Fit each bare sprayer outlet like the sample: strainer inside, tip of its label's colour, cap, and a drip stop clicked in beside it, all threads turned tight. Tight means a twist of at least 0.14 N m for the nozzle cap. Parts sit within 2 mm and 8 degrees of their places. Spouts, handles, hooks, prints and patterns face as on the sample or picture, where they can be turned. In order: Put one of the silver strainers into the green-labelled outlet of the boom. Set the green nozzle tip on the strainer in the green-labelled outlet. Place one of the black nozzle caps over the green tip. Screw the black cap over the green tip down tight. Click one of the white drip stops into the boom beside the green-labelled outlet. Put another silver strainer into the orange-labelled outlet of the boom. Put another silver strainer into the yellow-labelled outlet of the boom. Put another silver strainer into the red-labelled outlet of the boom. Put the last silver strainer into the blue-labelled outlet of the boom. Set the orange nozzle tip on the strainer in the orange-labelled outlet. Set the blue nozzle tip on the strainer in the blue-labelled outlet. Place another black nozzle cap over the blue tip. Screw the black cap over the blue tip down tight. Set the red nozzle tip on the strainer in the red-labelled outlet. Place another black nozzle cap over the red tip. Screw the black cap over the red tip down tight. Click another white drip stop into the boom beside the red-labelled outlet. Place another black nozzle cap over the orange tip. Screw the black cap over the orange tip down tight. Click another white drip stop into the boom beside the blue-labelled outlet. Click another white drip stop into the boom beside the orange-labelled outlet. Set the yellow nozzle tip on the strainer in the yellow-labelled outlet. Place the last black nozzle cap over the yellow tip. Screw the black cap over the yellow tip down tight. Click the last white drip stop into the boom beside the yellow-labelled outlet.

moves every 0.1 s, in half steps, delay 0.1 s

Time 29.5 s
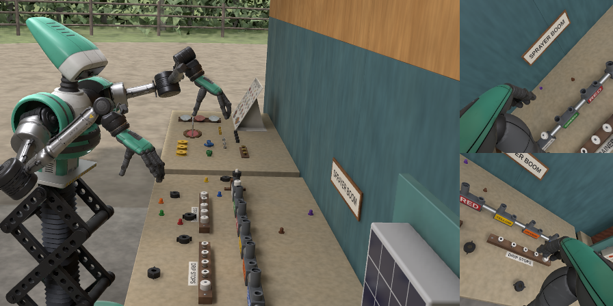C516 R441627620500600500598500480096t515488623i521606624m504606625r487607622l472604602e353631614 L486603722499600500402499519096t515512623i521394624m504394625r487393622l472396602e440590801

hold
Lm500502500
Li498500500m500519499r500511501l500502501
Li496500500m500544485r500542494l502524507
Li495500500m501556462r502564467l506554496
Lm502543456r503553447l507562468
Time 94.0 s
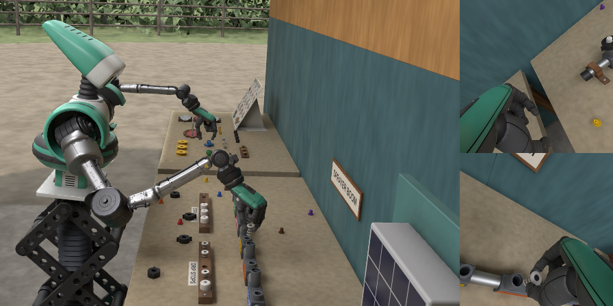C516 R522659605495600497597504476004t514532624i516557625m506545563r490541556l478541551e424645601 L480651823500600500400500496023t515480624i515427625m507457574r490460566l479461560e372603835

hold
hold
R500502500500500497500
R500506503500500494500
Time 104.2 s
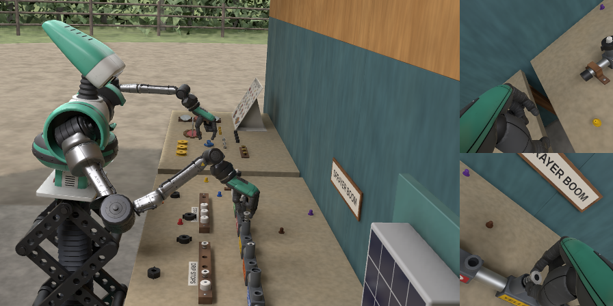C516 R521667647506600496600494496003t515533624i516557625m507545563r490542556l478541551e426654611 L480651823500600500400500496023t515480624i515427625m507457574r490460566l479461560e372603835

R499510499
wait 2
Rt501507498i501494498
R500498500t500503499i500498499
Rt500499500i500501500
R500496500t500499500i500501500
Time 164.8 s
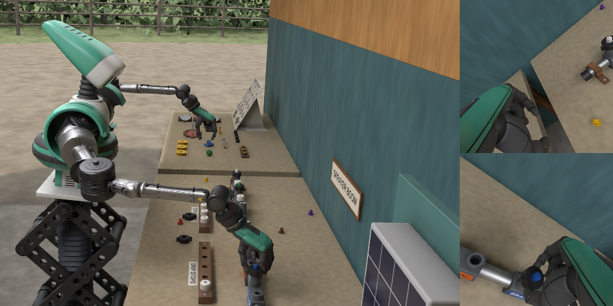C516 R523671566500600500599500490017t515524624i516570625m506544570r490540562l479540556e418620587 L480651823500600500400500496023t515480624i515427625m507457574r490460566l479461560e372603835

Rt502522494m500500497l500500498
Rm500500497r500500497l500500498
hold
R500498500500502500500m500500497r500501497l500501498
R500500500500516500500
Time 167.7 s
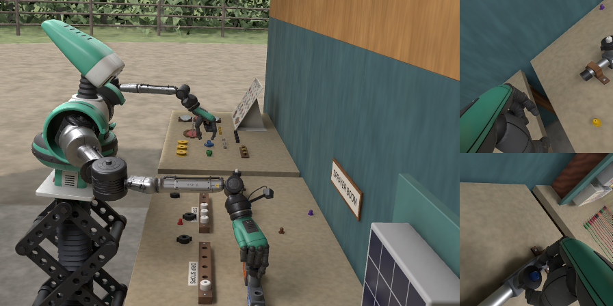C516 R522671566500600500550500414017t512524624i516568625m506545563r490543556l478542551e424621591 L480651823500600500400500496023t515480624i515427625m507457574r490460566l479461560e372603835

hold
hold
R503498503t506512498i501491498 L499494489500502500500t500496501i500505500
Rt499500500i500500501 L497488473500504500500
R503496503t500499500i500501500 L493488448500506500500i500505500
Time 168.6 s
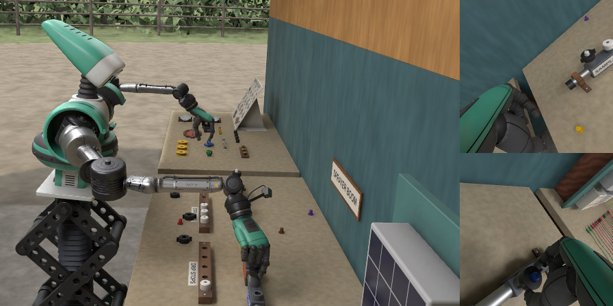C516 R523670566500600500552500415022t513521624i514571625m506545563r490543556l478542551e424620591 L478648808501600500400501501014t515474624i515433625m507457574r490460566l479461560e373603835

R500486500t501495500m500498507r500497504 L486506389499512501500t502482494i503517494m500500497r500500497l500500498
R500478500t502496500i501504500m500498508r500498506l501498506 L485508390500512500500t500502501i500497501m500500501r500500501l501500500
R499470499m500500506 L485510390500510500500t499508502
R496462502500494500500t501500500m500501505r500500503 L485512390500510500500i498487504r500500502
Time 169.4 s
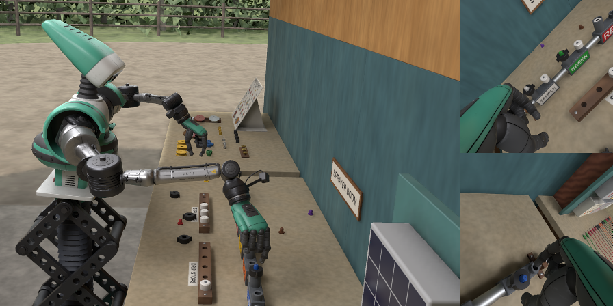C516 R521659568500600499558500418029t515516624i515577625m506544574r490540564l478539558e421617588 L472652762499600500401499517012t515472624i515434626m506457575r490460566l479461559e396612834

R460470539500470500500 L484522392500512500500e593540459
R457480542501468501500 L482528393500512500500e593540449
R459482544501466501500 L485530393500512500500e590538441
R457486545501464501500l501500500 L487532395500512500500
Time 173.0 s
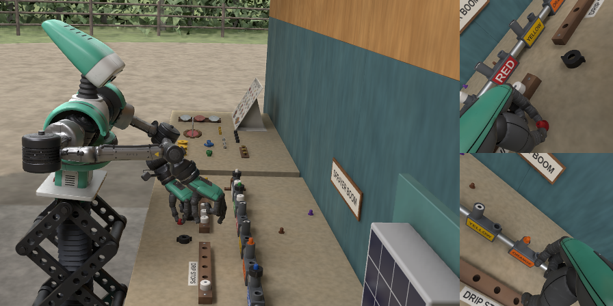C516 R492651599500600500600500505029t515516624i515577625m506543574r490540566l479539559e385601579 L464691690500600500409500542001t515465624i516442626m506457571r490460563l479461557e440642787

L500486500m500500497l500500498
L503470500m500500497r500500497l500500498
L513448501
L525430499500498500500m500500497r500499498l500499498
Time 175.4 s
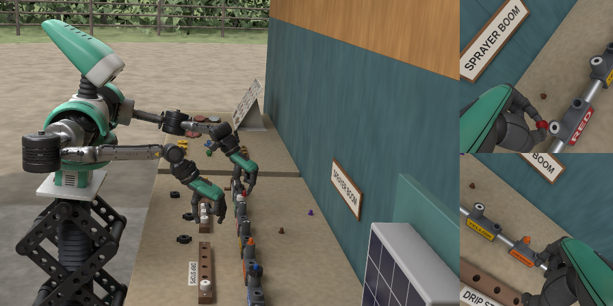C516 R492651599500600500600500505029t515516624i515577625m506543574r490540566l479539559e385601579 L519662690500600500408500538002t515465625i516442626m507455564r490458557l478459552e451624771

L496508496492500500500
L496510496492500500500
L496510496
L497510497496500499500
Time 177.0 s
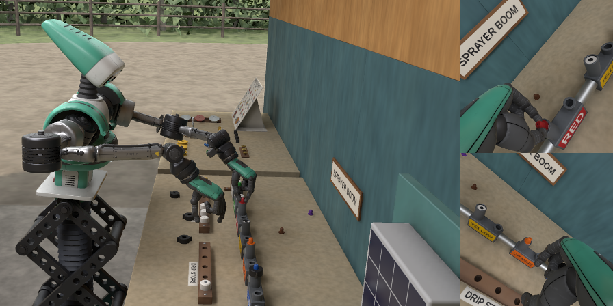C516 R491650601500600500600500506029t515516624i515577625m506543574r490540566l479539559e385601579 L518668688501600493408503538002t515465624i516442626m507455564r490458557l478459552e449629773

R482490575500488500500 L500498500t500502500i500499500
R477494595500486500500 Lt500502500i500498500
R474496605500484500500 L499494501t500503500i500498500
R472500609500484500500 L500482500t500506500i499494500m500500502r500501502l500501501
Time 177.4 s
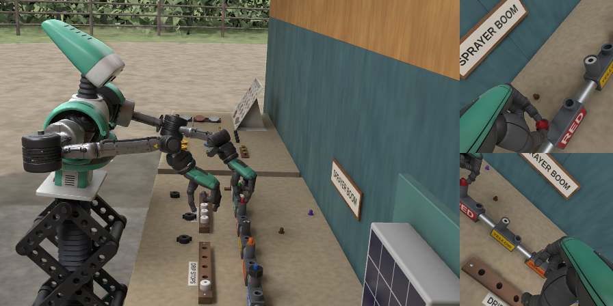C516 R487648617501600500599499516029t515516624i515577625m506543574r490540566l479539559e385600579 L518668688500600492408503538005t515467625i516440626m507455564r490458557l478459552e449629773

R471502608500484500500 L499466504t500505500m500499504r500501504l500501504
R474506608501482501500 L493454526500498500500t500503500m500501506l500501503
R474508608501480501500 L485450553501496499500m500500504e496478553
R472508609500480500500 L478456582501494501500r500500502l500500502
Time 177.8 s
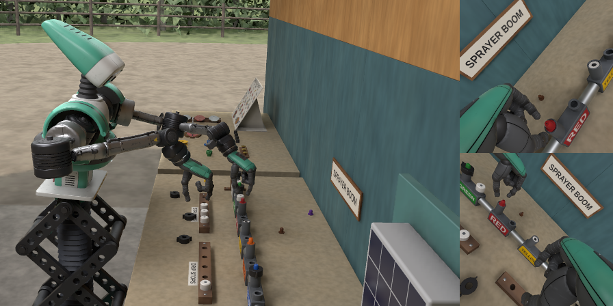C516 R482649640500600500596500528029t515516624i515577625m506543574r490540566l479539559e391603579 L517661691500600492407503537012t515472625i515434626m507456569r490459561l478460555e450627775

R472508609500480500500 L473468602501492501500m500500502r500500502
R474510608500480500500e573536517 L471476611501492501500
R474512608500478500500e579536525 L468482611501492501500m500500502r500500502l501500502
R472514606500478500500e583538531 L470484609501492501500m499500502r500500502
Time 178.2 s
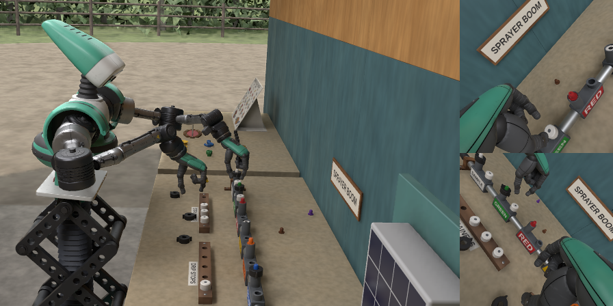C516 R476651663500600500591500542029t515516624i515577625m506543574r490540566l479539559e405611581 L511654712501600493405503532013t515472625i515434626m507456571r490459563l478460557e445624793

R474516605500478500500 L470488612503490503500r500500502
R475518606500478500500 L470492612503490503500m500500502r500500502l500500501
R475518606501478499500 L471490614501490501500e434484575
R474522605500478500500 L470492612501488501500r500501501l500501501e429480571
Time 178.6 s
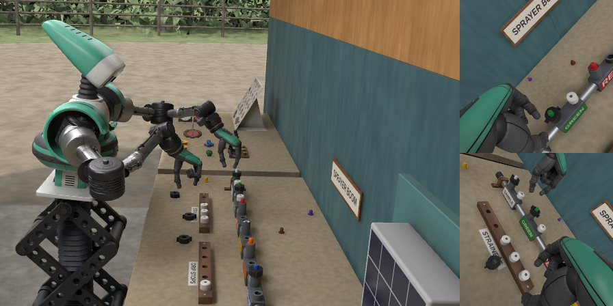C516 R471655685500600500583500556029t515516624i515577625m506543574r490540566l479539559e423620590 L505652735501600495403503526012t515472625i515434626m506456573r490459565l479460559e433623810

R474522605500480500500 L470492612503488503500m500500501e426478565
R474526605500480500500 L468496611503488503500e425478557
R475526603503480500500 L471494611501490501500
R475530603503480500500 L471496611501490501500
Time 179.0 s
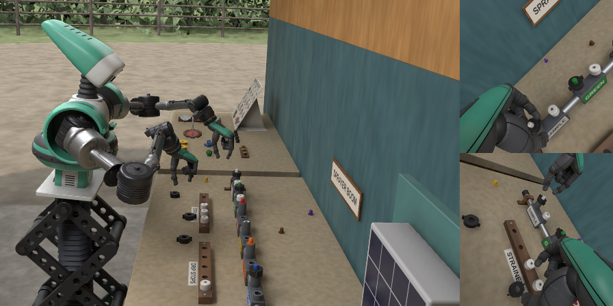C516 R465661708500600499573500568029t515516624i515577625m506543574r490540566l479539559e439628605 L498651759501600496401502517012t515472625i515434626m507456574r490460566l478461560e417619824

R473534602501480499500 L470496612504488501500
R475538601500482500500 L468496611504488501500
R476540599500482500500e528522586 L471498611501490501500
R477544598501484499500e521520585 L471500611501490501500
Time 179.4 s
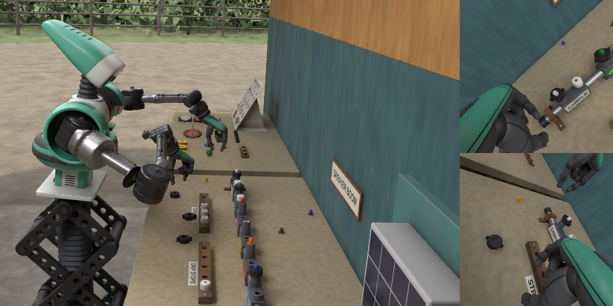C516 R460668729500600499563501577029t515516624i515577625m506543574r490540566l479539559e448635624 L492650782501600498400501509012t515472625i515434626m507456574r490460566l478461560e399614833

R479548593501484499500e513522581 L471500611501490501500
R479550583503486500500e504524571 L471500611501490501500
R484546569503486500500 L471502608501490501500
R487536550503488500500 L472502598503492500500
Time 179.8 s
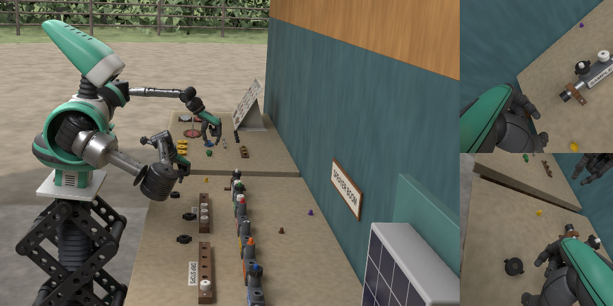C516 R455678748500600500554500584029t515516624i515577625m506543574r490540566l479539559e451639642 L486650805500600498400500502012t515472625i515434626m507456574r490460566l478461560e383606835

R492526533500490500500 L477504584503492500500
R497514516 L484502563
R502506504 L490502542501494501500
L494500522
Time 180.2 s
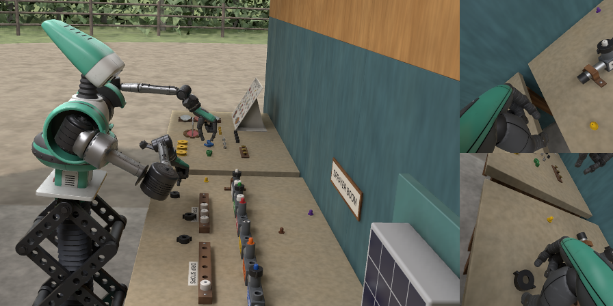C516 R454683755500600499549500587029t515516624i515577625m506543574r490540566l479539559e451642649 L481651822500600500400500497012t515472625i515434626m507456574r490460566l478461560e373602835

hold
hold
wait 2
R503510503
R503520505
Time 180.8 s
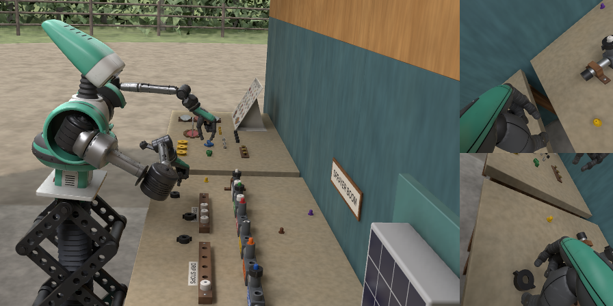C516 R454683755500600500549500587029t515516624i515577625m506543574r490540566l479539559e450642649 L481651823500600500400500495012t515472625i515434626m507456574r490460566l478461560e372601835

R503526505
R503528503 L500500500
R501524501
R500518500t500503500i499498500
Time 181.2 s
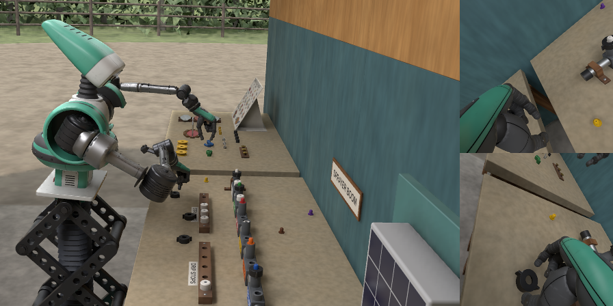C516 R455688756500600500549500587029t515516624i515577625m506543574r490540566l479539559e449644649 L481651823500600500400500495012t515472625i515434626m507456574r490460566l478461560e372601835

R500510500t500505500i499496500
Ri500496500
R500502500t500504500i500495500
Rt500504500i500495500
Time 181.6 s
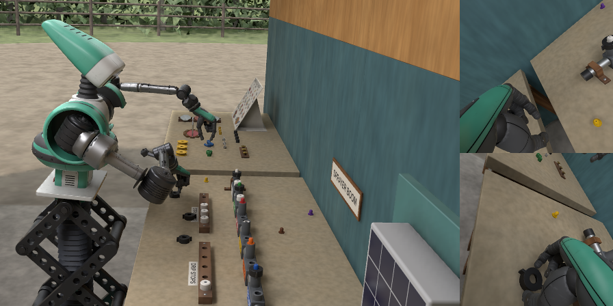C516 R455691756500600500549500587024t515520624i515574625m506543574r490540566l479539559e449645649 L481651823500600500400500495012t515472625i515434626m507456574r490460566l478461560e373601835

R500502500t500504500
Rt500504500i500495500
Rt500505499i501494499
Rt501511497i502488497m500500497r500500497l500500498
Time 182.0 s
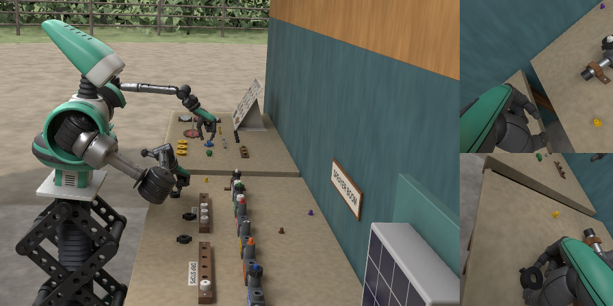C516 R455691756500600500549500587020t515523625i515571626m506543574r490540566l479539559e449645649 L481651823500600500400500495012t515472625i515434626m507456574r490460566l478461560e373601835

Rt501516496i502483496
Ri502484496m500500497r500500497l501500497
R500498500t501517496i502483496m500500497r500500497
R500486497m500500497l501501498
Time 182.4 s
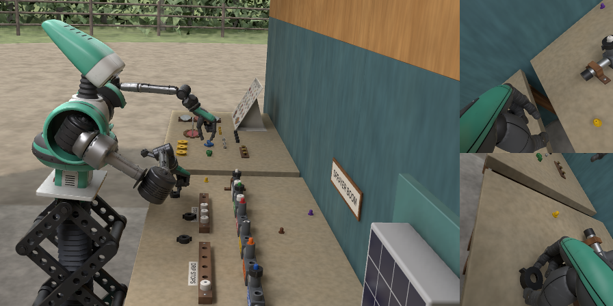C516 R455691756500600500549500587018t515523624i515569625m506543571r490540563l479539557e449645649 L481651823500600500400500495012t515472625i515434626m507456574r490460566l478461560e373601835

R501470496500504500500m500500497r500500497l500500498
R513448485500510500500
R527430473500516500500m500500497r500501497l500500498e514470481
R541428454500518500500e515466465
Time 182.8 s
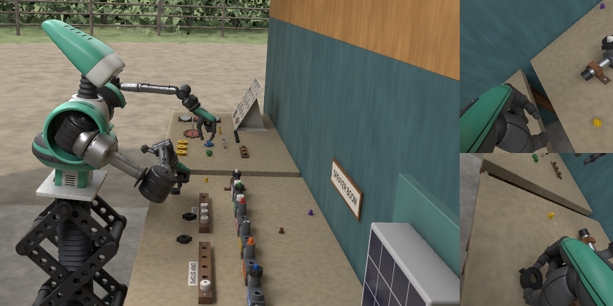C516 R456685754500600500552500585018t515523624i515569625m507543568r490540560l479540555e450643648 L481651823500600500400500495012t515472625i515434626m507456574r490460566l478461560e373601835

R554432439500520500500e511468451
R564444428500524500500m500500497r500501498l500501498e505472443
R569452422500526500500
R570462421500526500500
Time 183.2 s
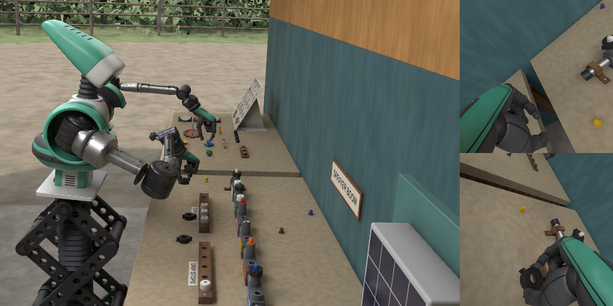C516 R466671743500600501564499576018t515523624i515569625m507544565r490541558l479540553e452637639 L481651823500600500400500495012t515472625i515434626m507456574r490460566l478461560e373601835

R573468421499526501500t502518496m500501499r499501499l500501499
R575472419499528501500
R576476418499530499500
R575480419499530499500
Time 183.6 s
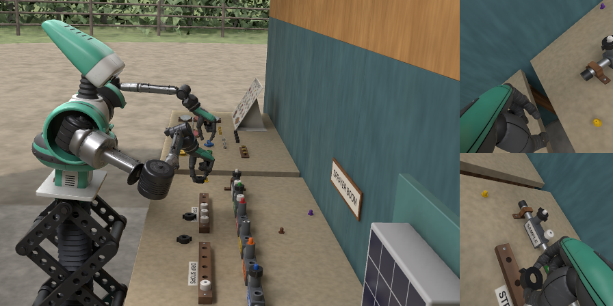C516 R482664726500600500578500562018t515523624i515569625m507544563r490542556l478541551e450633627 L481651823500600500400500495012t515472625i515434626m507456574r490460566l478461560e372601835

R576484418500528500500e486480458
R574486416500528500500
R574488416500528500500
R576494418499526499500
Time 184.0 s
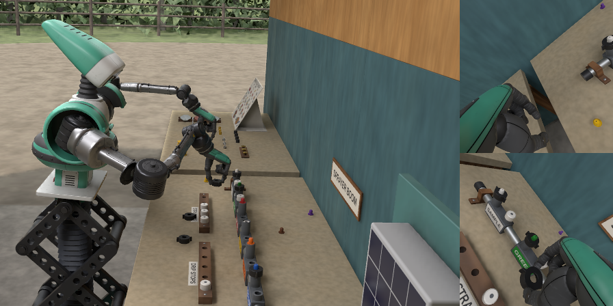C516 R498660708500600501590500545018t515524624i515569625m507544563r490542556l478542551e447629618 L481651823500600500400500495012t515472625i515434626m507456574r490460566l478461560e372601835

R575496419499524499500
R568498427500522500500
R559500437500520500500
R541502454499518499500
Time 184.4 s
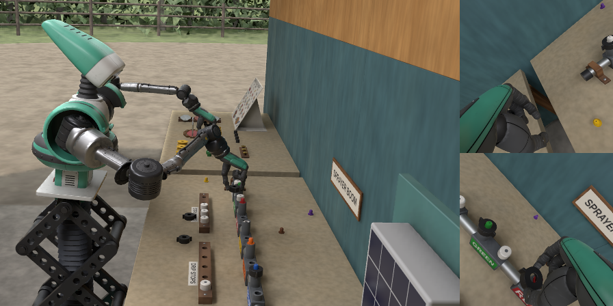C516 R513660691500600500596500528018t515524624i515569625m507544563r490542556l478542551e445628613 L481651823500600500400500495012t515472625i515434626m507456574r490460566l478461560e373601835

R528502469499516499500
R513500485
R504500496
hold
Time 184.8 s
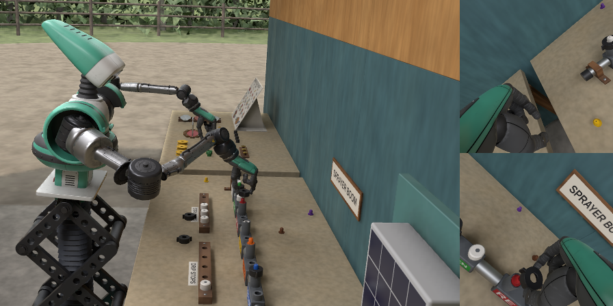C516 R520660684500600500598500518018t515524624i515569625m507544563r490542556l478542551e445627613 L481651823500600500400500495012t515472625i515434626m507456574r490460566l478461560e373601835

hold
R499500501
R499502504
R496504507e501496501
R495506509e501496501
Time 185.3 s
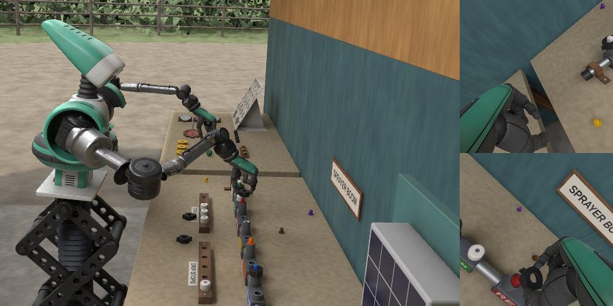C516 R520660684500600500598500518018t515524624i515569625m507544563r490542556l478542551e445627613 L481651823500600500400500495012t515472625i515434626m507456574r490460566l478461560e373601835

R495506509
R498508509
R499508507
R499508504
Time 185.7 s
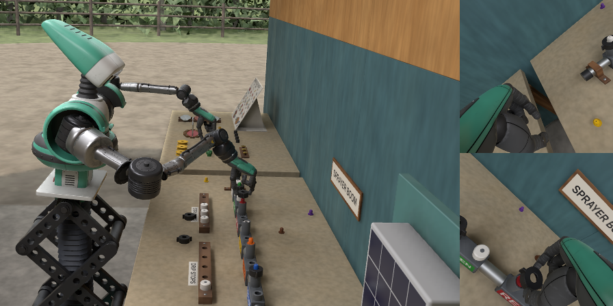C516 R519662686500600500598500518018t515524624i515569625m507544563r490542556l478542551e445627613 L481651823500600500400500495012t515472625i515434626m507456574r490460566l478461560e373601835

R499510501
R499510501
R499510499
R500510500
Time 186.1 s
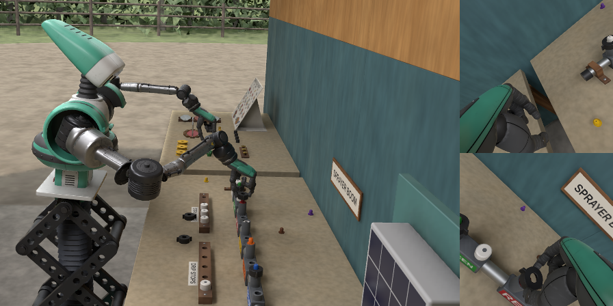C516 R519664687500600500598500518018t515524624i515569625m507544563r490542556l478542551e445628614 L481651823500600500400500495012t515472625i515434626m507456574r490460566l478461560e373601835

R500510500
R500508500
R499508499
R499508499
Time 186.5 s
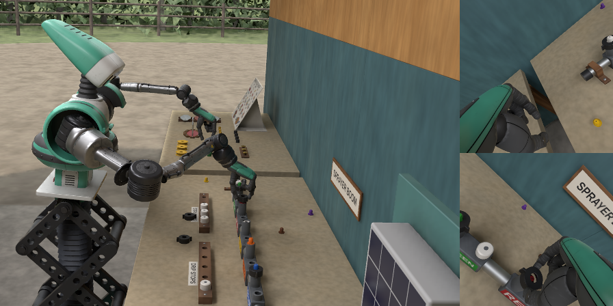C516 R519666687500600500598500518018t515524624i515569625m507544563r490542556l478542551e445629614 L481651823500600500400500495012t515472625i515434626m507456574r490460566l478461560e373601835

R500510500
R500510500
R500510500
R500508500
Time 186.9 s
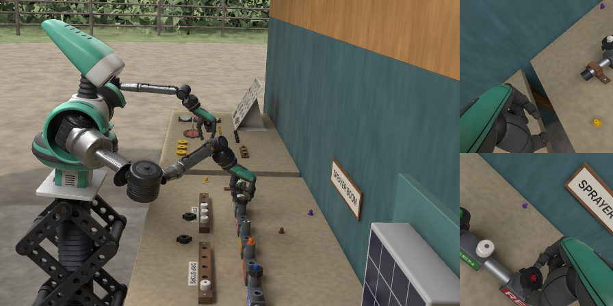C516 R519668686500600500598500518018t515524624i515569625m507544563r490542556l478542551e444630614 L481651823500600500400500495012t515472625i515434626m507456574r490460566l478461560e373601835

R500506500
hold
hold
R500502500500516500500
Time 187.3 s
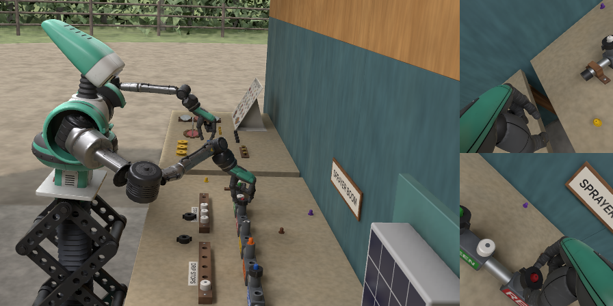C516 R519669687500600500598500518018t515524624i515569625m507544563r490542556l478542551e444630614 L481651823500600500400500495012t515472625i515434626m507456574r490460566l478461560e373601835

R500502500500530500500
R500502500500536500500
R500502500500538500500
R500502500500538500500
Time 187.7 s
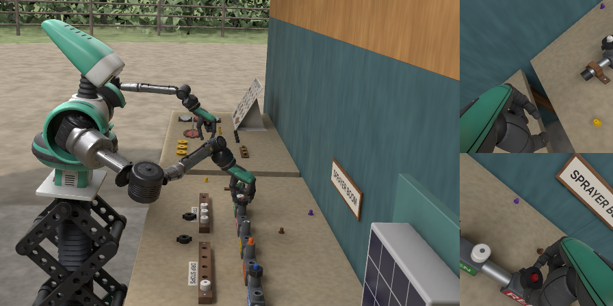C516 R519669687501600500600499501018t515524624i515569625m507544563r490542556l478542551e445631616 L481651823500600500400500495012t515472625i515434626m507456574r490460566l478461560e373601835

R500502500500536500500t501513497i502487497e514500523
R500502500500524500500t500504499i500496499
Rt500499500i500501500
Rt501499500i500501500
